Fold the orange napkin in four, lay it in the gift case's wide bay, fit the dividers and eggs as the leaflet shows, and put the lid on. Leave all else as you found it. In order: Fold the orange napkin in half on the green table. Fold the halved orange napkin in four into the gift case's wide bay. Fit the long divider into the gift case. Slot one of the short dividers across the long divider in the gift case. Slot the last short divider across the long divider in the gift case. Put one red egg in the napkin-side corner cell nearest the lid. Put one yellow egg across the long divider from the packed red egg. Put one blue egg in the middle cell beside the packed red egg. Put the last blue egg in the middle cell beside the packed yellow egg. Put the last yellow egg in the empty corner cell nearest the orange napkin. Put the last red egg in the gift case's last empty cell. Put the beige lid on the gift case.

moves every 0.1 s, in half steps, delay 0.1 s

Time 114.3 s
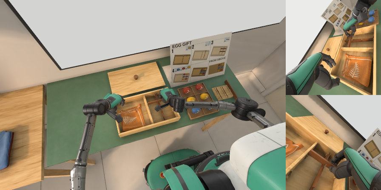C563 R533713351498599510470490595000t515540623i523554625m506553624r490543556l478541551e627672319 L469685325500600500453500412042t515482624i524425625m507425625r490460566l479461560e455636221

R500512500
R500510500
R500510500
R500510500
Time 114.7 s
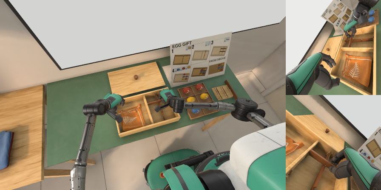C563 R533715351498599510470490595000t515540623i523554625m506553624r490543556l478541551e627673318 L469685325500600500453500412042t515482624i524425625m507425625r490460566l479461560e455636221

R500510500
R500510500
R500512500
R501512498
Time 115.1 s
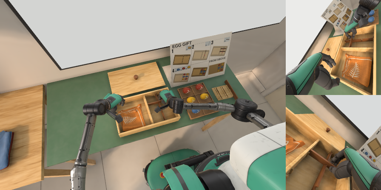C563 R533718351498599510470490595000t515540623i523554625m506553624r490543556l478541551e627674318 L469685325500600500453500412042t515482624i524425625m507425625r490460566l479461560e455636221

R501510498
R500510500
R500512500
R500510500
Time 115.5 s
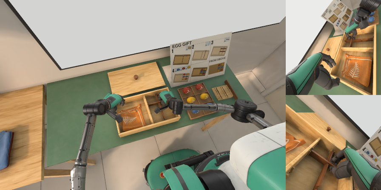C563 R533720351498599510470490595000t515540623i523554625m506553624r490543556l478541551e627674317 L469685325500600500453500412042t515482624i524425625m507425625r490460566l479461560e455636221

hold
hold
hold
R500500500500500500500
hold
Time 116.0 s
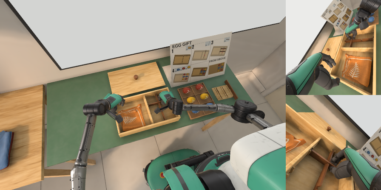C563 R533721351498599511470489595000t515540623i523554625m506553624r490543556l478541551e627675317 L469684325500600500453500412042t515482624i524425625m507425625r490460566l479461560e455636222

hold
hold
R500500500
hold
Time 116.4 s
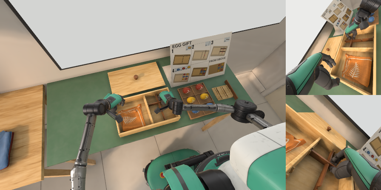C563 R533720351498599511470489595000t515540623i523554625m506553624r490543556l478541551e627675317 L469685325500600500453500412042t515482624i524425625m507425625r490460566l479461560e454636222

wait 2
Rt503529485i497484493m499485492
Rt501512496i499494498m500494498
Rt500499500i499500500m499500500
R500500500t500499500i499501500m499501500
Rt500499499i499502499m500502499
Rt500499499i500502499m500502499
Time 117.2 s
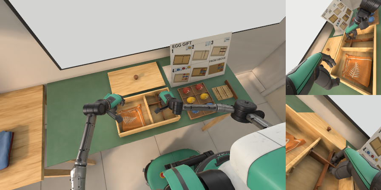C563 R533720351498599511470489595003t515538624i523555626m505555625r490543556l478541551e627674317 L469685325500600500453500412042t515482624i524425625m507425625r490460566l479461560e455636221

Rt500496500i500506500m500505500r500500501l500500501
Rt500490500i500509500m500509500r500500503l500499503
Rt500492501m500508501r500499503
Ri501505500r500498507l501498506
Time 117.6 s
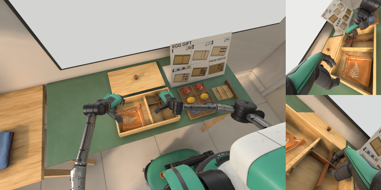C563 R533721351498599511470489595015t515532623i523562625m506562625r490542558l478541553e627675317 L469685325500600500453500412042t515482624i524425625m507425625r490460566l479461560e455636221

R500496500r500499504l500500504
R500472500r500500504l500500503
R502444499r500500502l500500502
R506420500r500500502
